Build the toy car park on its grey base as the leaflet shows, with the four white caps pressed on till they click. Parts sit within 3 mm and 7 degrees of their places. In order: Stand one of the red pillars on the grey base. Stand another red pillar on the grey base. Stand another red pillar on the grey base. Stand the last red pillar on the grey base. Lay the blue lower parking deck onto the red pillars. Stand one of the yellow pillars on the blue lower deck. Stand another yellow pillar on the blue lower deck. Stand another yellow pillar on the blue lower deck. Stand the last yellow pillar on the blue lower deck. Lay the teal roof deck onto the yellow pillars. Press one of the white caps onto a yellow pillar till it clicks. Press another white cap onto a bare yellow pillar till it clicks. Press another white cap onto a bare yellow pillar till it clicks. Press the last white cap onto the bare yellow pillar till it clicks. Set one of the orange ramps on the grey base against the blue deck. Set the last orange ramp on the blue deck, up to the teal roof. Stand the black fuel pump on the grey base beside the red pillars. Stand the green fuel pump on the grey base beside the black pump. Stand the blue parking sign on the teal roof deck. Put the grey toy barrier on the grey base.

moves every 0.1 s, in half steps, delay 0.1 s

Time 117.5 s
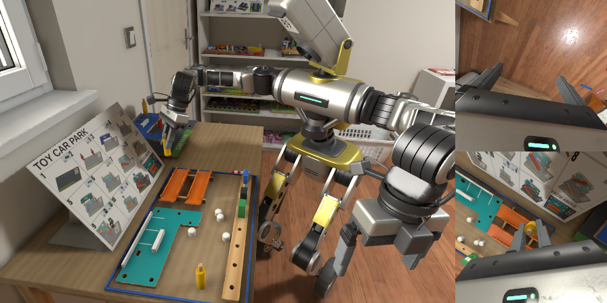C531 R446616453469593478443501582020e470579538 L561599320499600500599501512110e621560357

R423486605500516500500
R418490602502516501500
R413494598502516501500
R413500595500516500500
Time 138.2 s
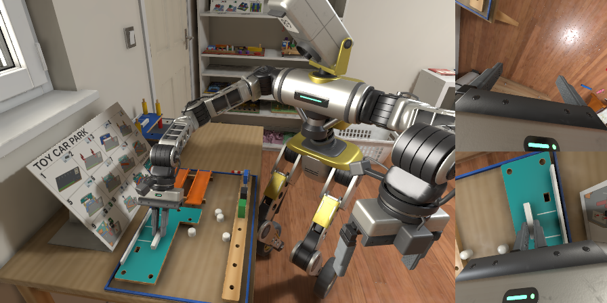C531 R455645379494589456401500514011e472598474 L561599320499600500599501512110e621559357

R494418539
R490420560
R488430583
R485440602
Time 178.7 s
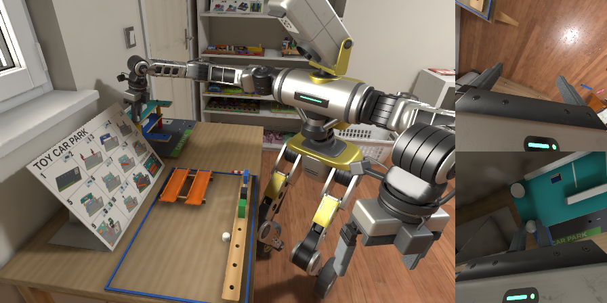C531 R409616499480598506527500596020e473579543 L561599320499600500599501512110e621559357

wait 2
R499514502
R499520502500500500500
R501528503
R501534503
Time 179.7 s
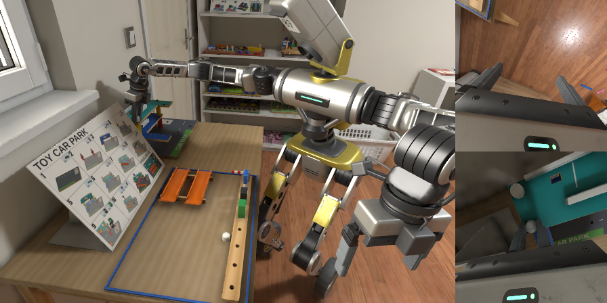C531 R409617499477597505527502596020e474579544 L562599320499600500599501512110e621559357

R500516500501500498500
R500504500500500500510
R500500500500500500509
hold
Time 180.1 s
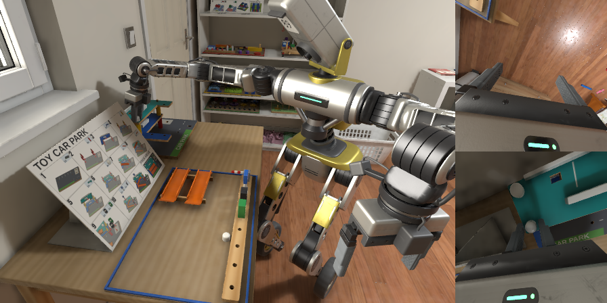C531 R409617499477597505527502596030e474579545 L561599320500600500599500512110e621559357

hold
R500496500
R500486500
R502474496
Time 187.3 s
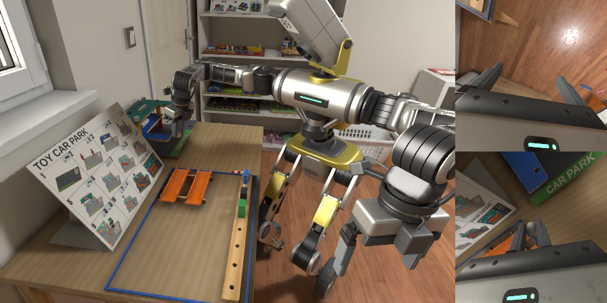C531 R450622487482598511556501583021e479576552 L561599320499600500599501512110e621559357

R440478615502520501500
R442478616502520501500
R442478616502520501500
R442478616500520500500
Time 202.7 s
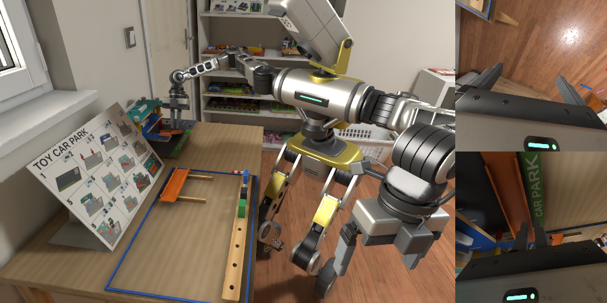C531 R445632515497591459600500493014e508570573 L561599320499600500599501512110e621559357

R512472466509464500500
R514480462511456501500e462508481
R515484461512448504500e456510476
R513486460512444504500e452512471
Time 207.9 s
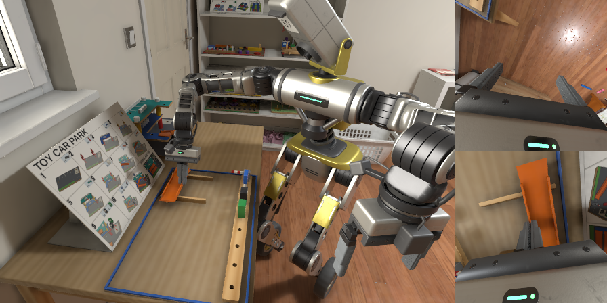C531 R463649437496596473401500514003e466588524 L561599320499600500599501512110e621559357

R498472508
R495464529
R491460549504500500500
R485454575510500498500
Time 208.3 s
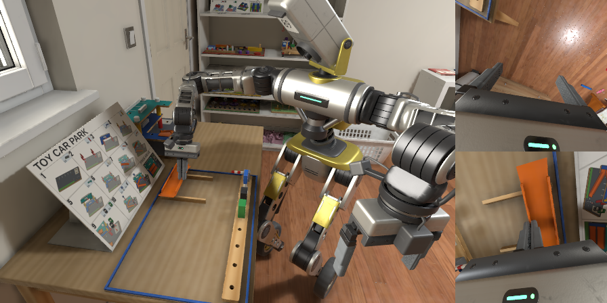C531 R462642443496596474401499514003e467585530 L561599320499600500599501512110e621559357

R481450596514500498500
R481448611517500497500
R479448619520500496500
R475450622521500497500
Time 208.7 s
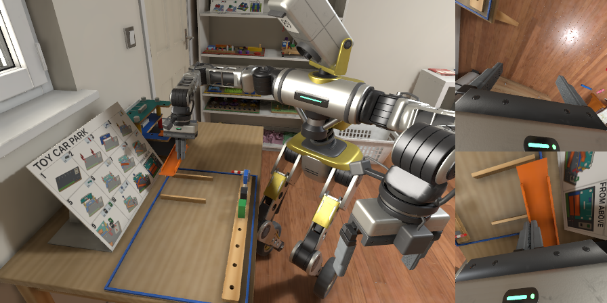C531 R459633462497599483401500514003e474578545 L561599320499600500599501512110e621559357

R472452623521500497500
R466454622521500497500
R458456620521500497500
R447466619521500497500
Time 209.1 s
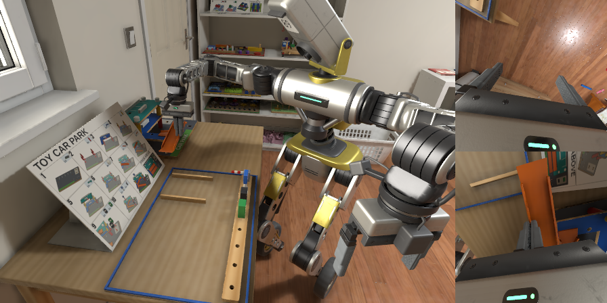C531 R453622488500600498401500514003e483574556 L561599320499600500599501512110e621559357

R438474615521500497500e520498523
R430486604519500498500
R427494589518500500500
R433504572513500500500
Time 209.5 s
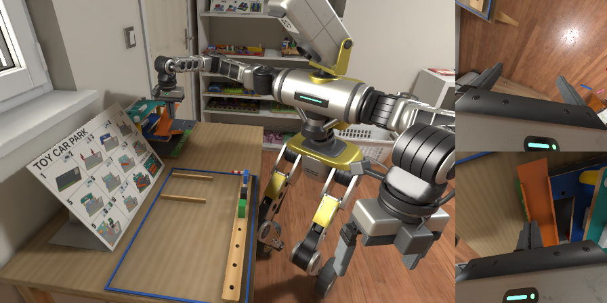C531 R440618512502599511401501514003e486573559 L561599320499600500599501512110e621559357

R444510555509500500500
R462516535
R480520517
R492514507
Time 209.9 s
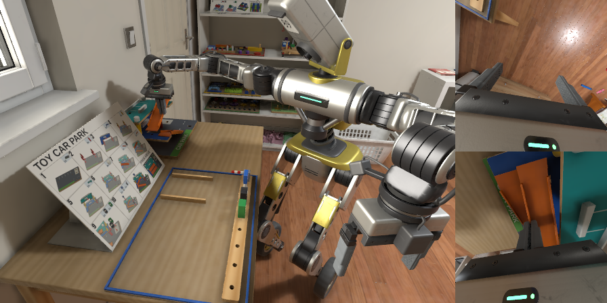C531 R430621522503599517401500514003e485573558 L561599320499600500599501512110e621559357

hold
hold
hold
R501502498
R501504498
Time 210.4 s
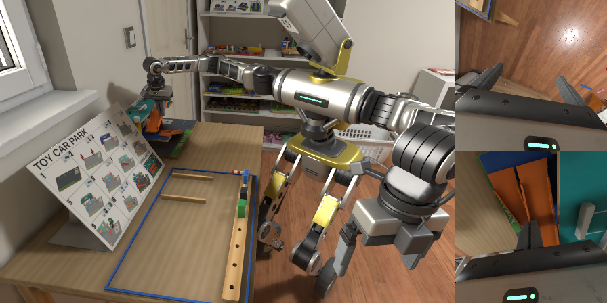C531 R430621523502599517401500514003e485573558 L561599320499600500599501512110e621559357

R501508498
R501508498
R500508500
R500508500
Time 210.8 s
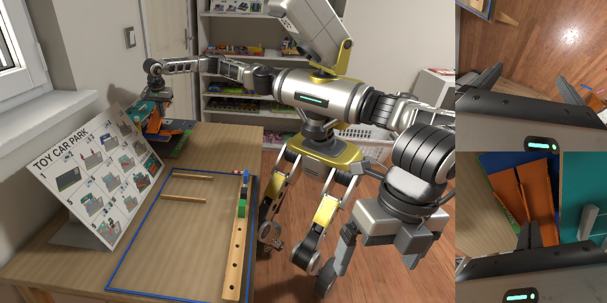C531 R430623522502599517401500514003e485573558 L561599320499600500599501512110e621559357

R500510500
R500510500
R500508500
hold
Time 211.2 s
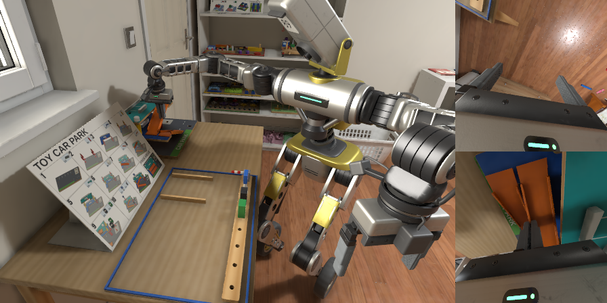C531 R430625522502599517401500514003e485573558 L561599320499600500599501512110e621559357

hold
R500500500500500500511
hold
hold
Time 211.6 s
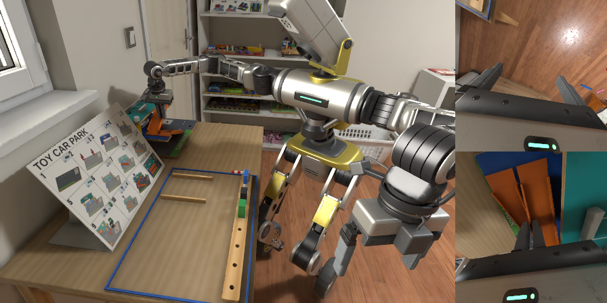C531 R430625522502599516401500514014e485573559 L561599320499600500599501512110e621559357

hold
R500498500
R501488498
R502476496
R512476486
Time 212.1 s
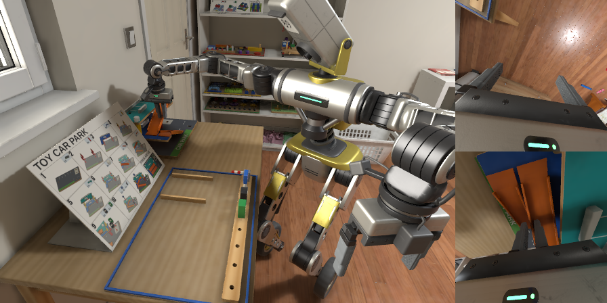C531 R431622522502599517401500514014e485573558 L561599320499600500599501512110e621559357

R526484470
R543490450498500499500
R557492435496500500500
R570496418493500501500
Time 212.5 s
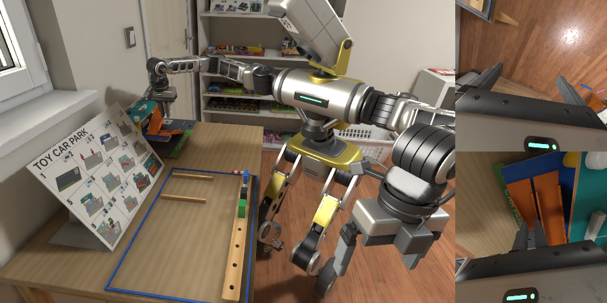C531 R438620512502599515401500514014e485573558 L561599320499600500599500512110e621559357

R580498406491500500500
R586498400489500499500
R587500398488500501500
R587502398488500501500
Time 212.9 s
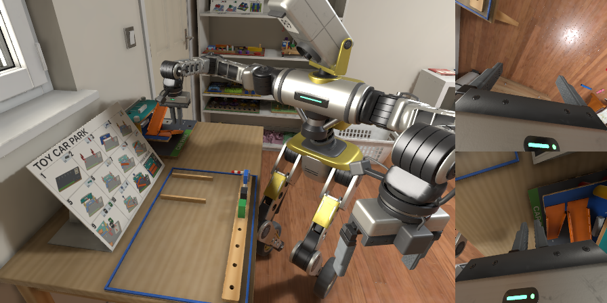C531 R456619491501600508401499514014e480575554 L561599320499600500599500512110e621559357

R587502398488500501524
R587502398488500501500e456510436 Le500498500
R587502398487500498500
R587502398487500498500
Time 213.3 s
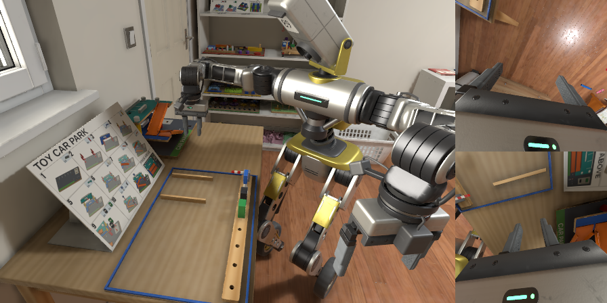C531 R476620467500600499401500514038e471577540 L561599320499600500599500512110e621559357

R587506398489500499500
R587506398488500501500
R587508398488500501500e475510376
R586512400488500501500
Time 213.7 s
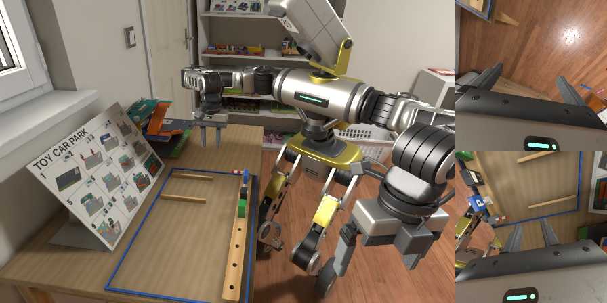C531 R494622444498600492401500513038e463580516 L561600320499600500599501512110e621559357

R583516401488500501500
R581522404488500501500
R579530410489500499500
R564536425491500500500
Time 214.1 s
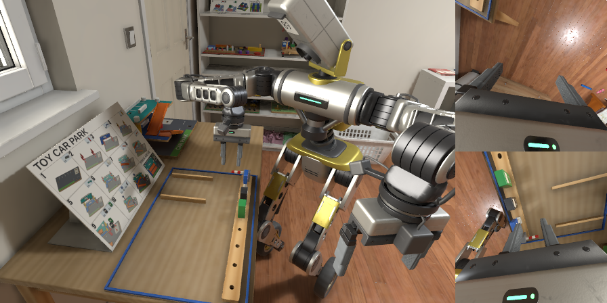C531 R509626426498599485401500513038e464584489 L561599320499600500599501512110e621560357

R547540445
R528538467
R512534484
R503520495
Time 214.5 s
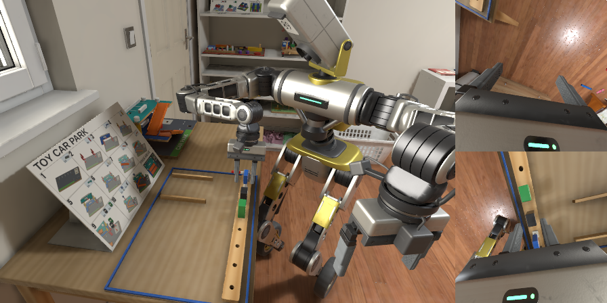C531 R515634418497599483401500513038e467589479 L561599320499600500599501512110e621560357

hold
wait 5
R499500502
hold
hold
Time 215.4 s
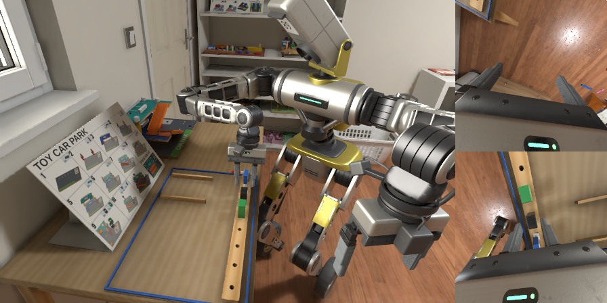C531 R515634418498598483401500513038e467589479 L561599320499600500599501512110e621560357

hold
R498508499
R498518499
R500530500
R500534500
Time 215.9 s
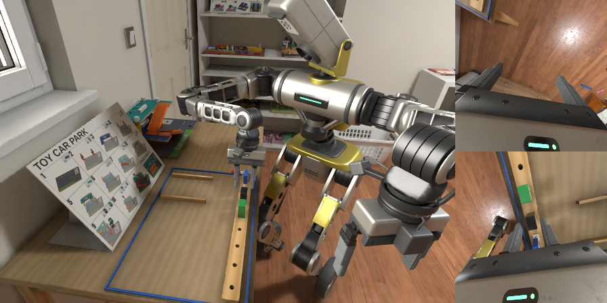C531 R515638418497599483401500513038e468591480 L561599320499600500599501512110e621560357

R500530500
R500522500500502500500
hold
hold
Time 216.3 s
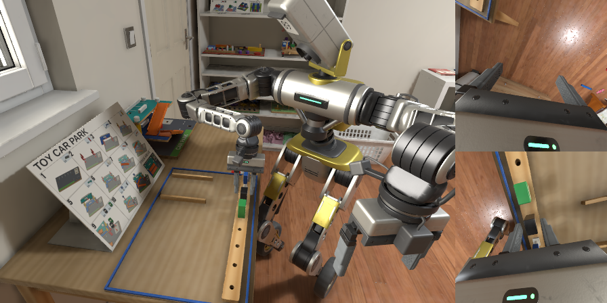C531 R515643418497599483401500514038e468593480 L561599320499600500599501512110e621560357

R500500500
R500500500500500500462
hold
hold
hold
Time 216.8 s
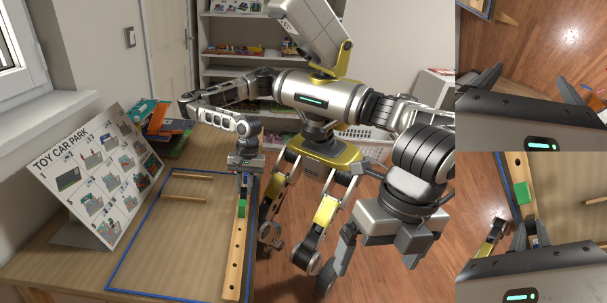C531 R515643418497599483401500514021e468593480 L561599320499600500599501512110e621560357

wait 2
R500482500
R500462500
R496436503
R494418508
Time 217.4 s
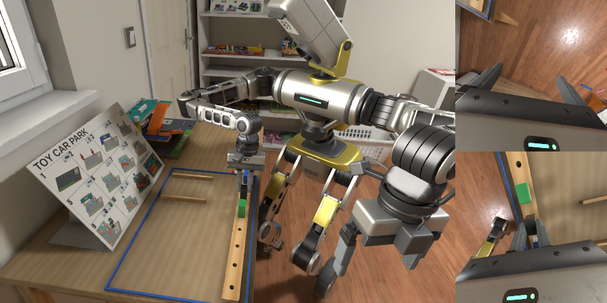C531 R515638418497599483401500514021e467590480 L561599320499600500599501512110e621560357

R488406519
R480404530
R471416544
R463432557
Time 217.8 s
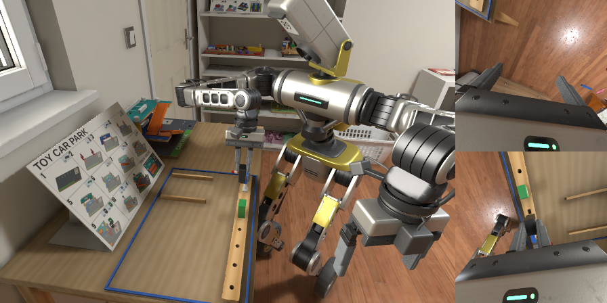C531 R512618423497598483401500514021e465580485 L561599320499600500599501512110e621560357

R455450573
R446466585
R438480598
R430488608
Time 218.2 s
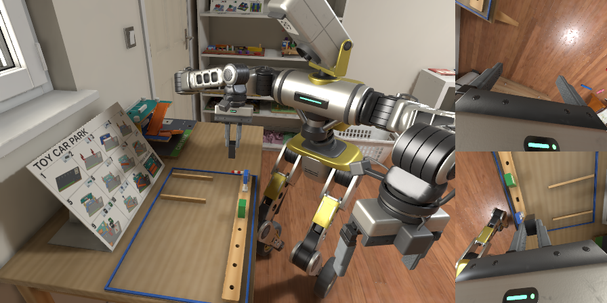C531 R502608439497598482401500514021e462577507 L561599320499600500599501512110e621560357

R428490614
R427490616
R427490616
R427490616
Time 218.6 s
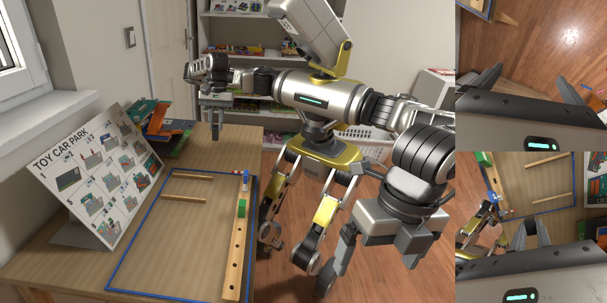C531 R487606464498598482401500514021e473576543 L561599320499600500599501512110e621560357

R426490613
R426490613e596492604
R425490615
R427490616
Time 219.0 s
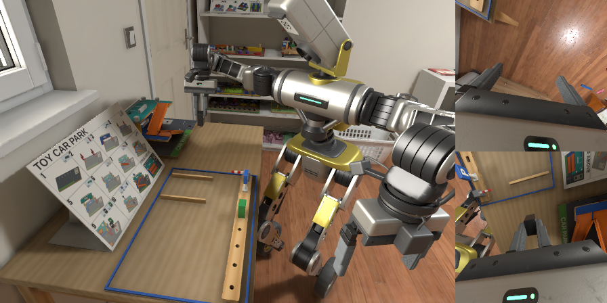C531 R473603489498598482401500514021e494574565 L561599320499600500599501512110e621560357

R427490616
R427490616
R427492616e543486521
R425490615e530466511
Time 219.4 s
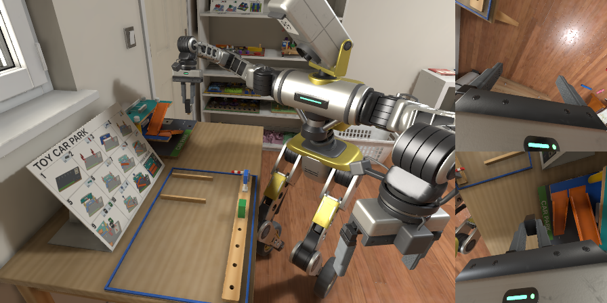C531 R458601513498598482401501514021e507572573 L561599320499600500599501512110e621560357

R425490615e518464504
R425490615e502468496
R426490613504500502500e491474491
R429492607e477474484
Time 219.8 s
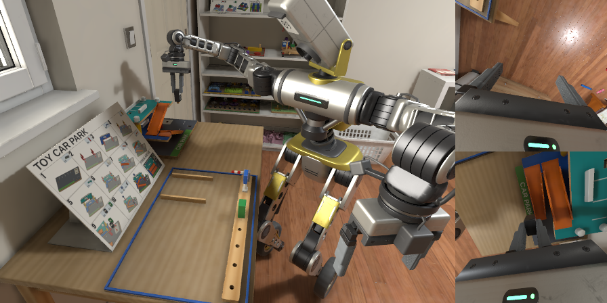C531 R443599539498598482401501514021e508565572 L561599320499600500599501512110e621560357

R435498595e471482481
R442510585
R451528572
R458546562
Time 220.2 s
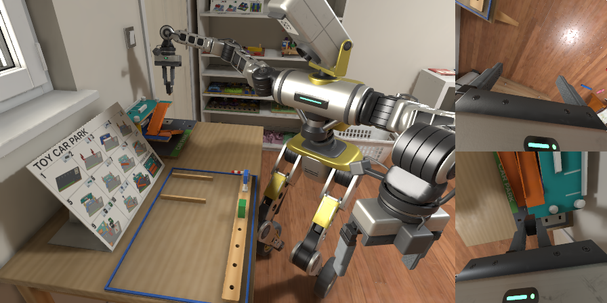C531 R431599559497598483401500514021e501563569 L561599320499600500599501512110e621560357

R463566551
R470584543
R478602531
R484612523
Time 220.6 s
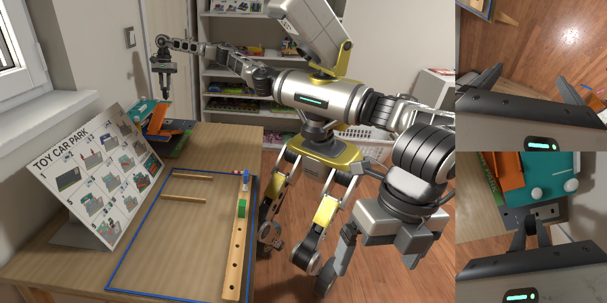C531 R424614570498599483401500514021e496568566 L561599320499600500599501512110e621560357

R489606513
R494590508
R498564504
R500542500
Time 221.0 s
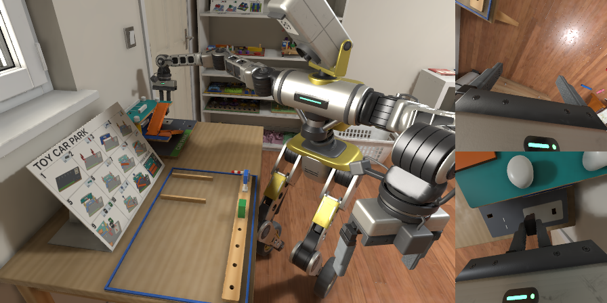C531 R422635572498599483401500514021e493571565 L561599320499600500599501512110e621560357

R500520500
hold
R500500500
hold
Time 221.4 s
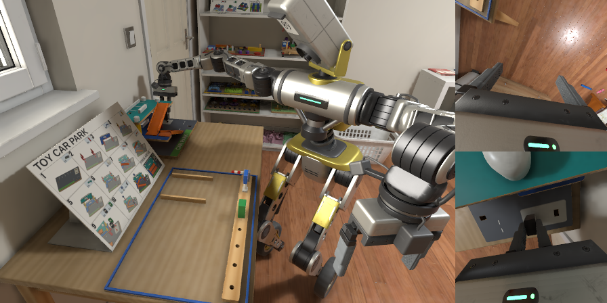C531 R422639572497599484401500514021e493572565 L561599320499600500599501512110e621560357

hold
R501504498
R501510498
R501512498
R498512499
R500510500
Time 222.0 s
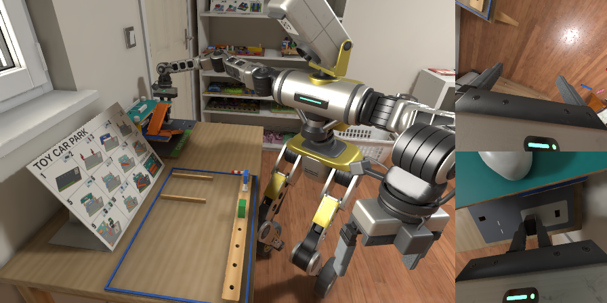C531 R422641572497599483401500514021e493572564 L561599320499600500599501512110e621560357

R500510500
R500510500
R500512500
hold
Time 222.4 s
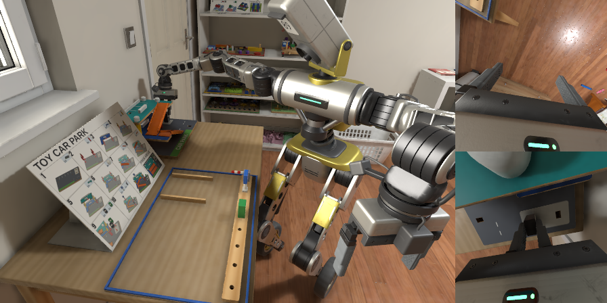C531 R422643572497599483401500514021e492573564 L561599320499600500599501512110e621560357

hold
hold
R500502500500500500500
hold
hold
hold
R500500500
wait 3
R500500500500500500512
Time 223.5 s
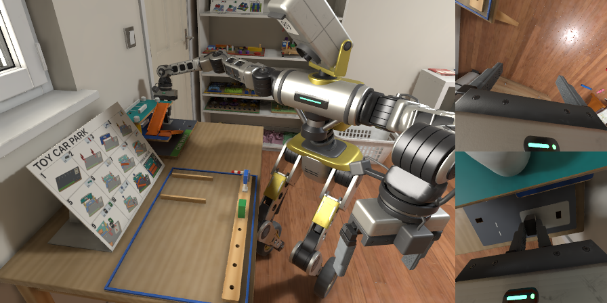C531 R422643572497599483401500514022e492573564 L561599320499600500599501512110e621560357

hold
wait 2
R500498500
R500482500
R500462500
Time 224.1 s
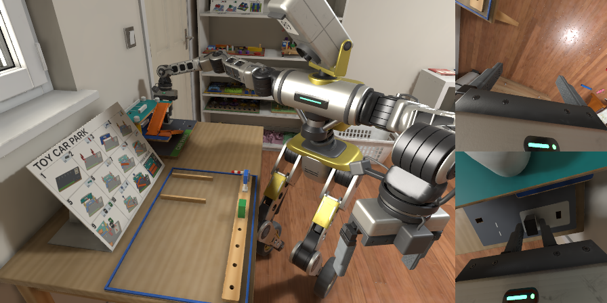C531 R422643572497599483401500514033e492572564 L561599320499600500599501512110e621560357

R502438496500502500500
R502418492500504500500
R504398487498508499500
R506390479497512501500
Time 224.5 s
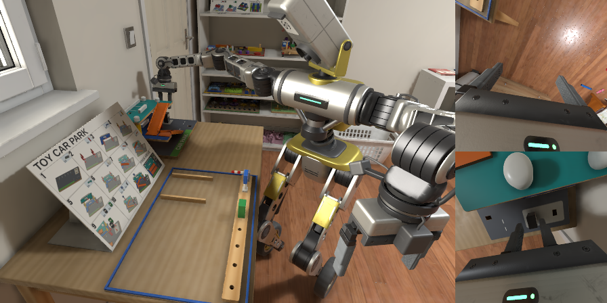C531 R423628571497599483401500516033e495568566 L561599320499600500599501512110e621560357

R512398468497518501500
R515414456498520499500e520482510
R517436444498520499500
R521456435497520501500
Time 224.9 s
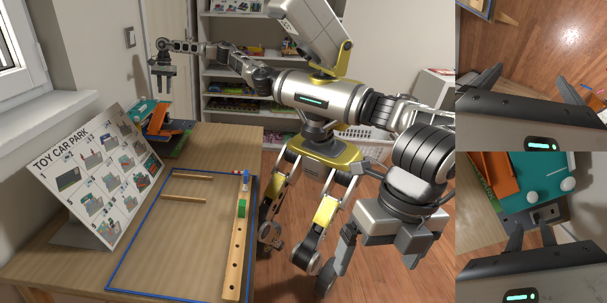C531 R425606562494598483405500530033e500564568 L561599320500600500599500512110e621560357

R525478423497520501500
R528496411496522500500
R536512397496526500500
R542522385495530502500
